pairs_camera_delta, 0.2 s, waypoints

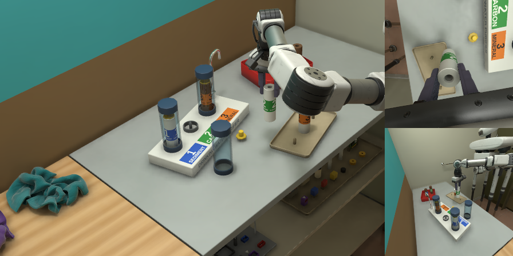R 227 -109 1651, 8 80 59, -87 -23 44, 34. Base. Camera 1949, -8 -80 -59

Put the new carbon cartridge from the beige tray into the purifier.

position x=-104 y=-19 z=+13 rotation rx=-0.4 ry=-8.1 rz=-5.3 grip=-33 | base forward=+1 left=+0 turn_left=+0.0
